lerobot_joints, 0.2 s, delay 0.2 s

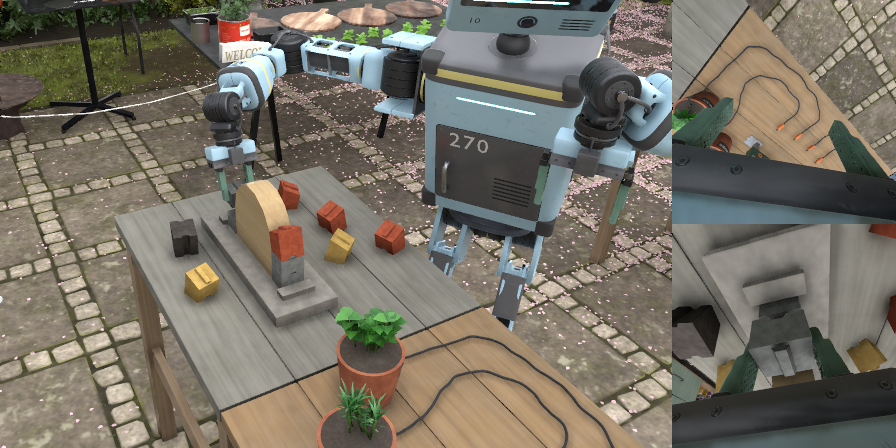R joints 114 102 -106 105 -78 71 123, 338 -536 959, 17 27 -95, -84 54 0, 55. L joints 120 41 -72 96 104 -115 60, 458 223 1219, 0 0 -100, 0 100 0, 110. Torso joints 476. Base. Camera 1465 262 1771, -76 -36 -55, -45 89 3
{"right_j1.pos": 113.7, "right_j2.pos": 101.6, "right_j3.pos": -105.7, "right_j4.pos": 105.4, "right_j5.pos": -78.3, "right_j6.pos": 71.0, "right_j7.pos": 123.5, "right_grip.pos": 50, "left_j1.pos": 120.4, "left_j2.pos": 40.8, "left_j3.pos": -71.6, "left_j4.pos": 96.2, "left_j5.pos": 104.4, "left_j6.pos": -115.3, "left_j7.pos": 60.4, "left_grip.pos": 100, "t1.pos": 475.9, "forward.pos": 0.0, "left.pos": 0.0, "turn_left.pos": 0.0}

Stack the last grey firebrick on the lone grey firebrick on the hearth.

{"right_j1.pos": 111.7, "right_j2.pos": 99.6, "right_j3.pos": -107.6, "right_j4.pos": 105.9, "right_j5.pos": -79.4, "right_j6.pos": 66.6, "right_j7.pos": 125.1, "right_grip.pos": 41, "left_j1.pos": 120.4, "left_j2.pos": 40.8, "left_j3.pos": -71.6, "left_j4.pos": 96.3, "left_j5.pos": 104.4, "left_j6.pos": -115.3, "left_j7.pos": 60.4, "left_grip.pos": 100, "t1.pos": 476.0, "forward.pos": 0.0, "left.pos": 0.1, "turn_left.pos": 0.0}
